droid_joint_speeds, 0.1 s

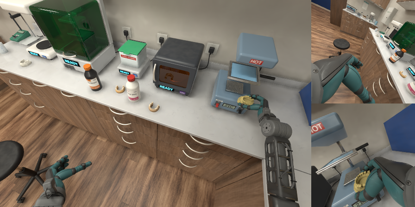R joints -4 20 36 98 26 -35 60, 533 -630 149, 86 18 -48, 25 -96 10, 61, tips 15 9 124, 24 82 125, 6 88 125, -11 43 56. L joints -11 24 -10 137 -2 -72 107, 484 212 167, 60 -55 -58, -52 -82 24, 96, tips 15 12 123, 21 -106 124, 4 -106 125, -13 -107 122. Torso joints 489. Camera 231 -24 733, 59 -20 -78, -32 -95 0

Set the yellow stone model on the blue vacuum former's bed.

[0.54, 0.10, -0.19, -0.53, -0.30, -0.01, 0.00, 0.52, 0.000, 0.000, 0.000, 0.000, 0.000, 0.000, 0.000, 0.000, 0.000, 0.000, 0.000, 0.000, 0.00, 0.00, 0.00, 0.00, 0.00, 0.00, 0.00, 0.00, 0.000, 0.000, 0.000, 0.000, 0.000, 0.000, 0.000, 0.000, 0.000, 0.000, 0.000, 0.000, 0.000]
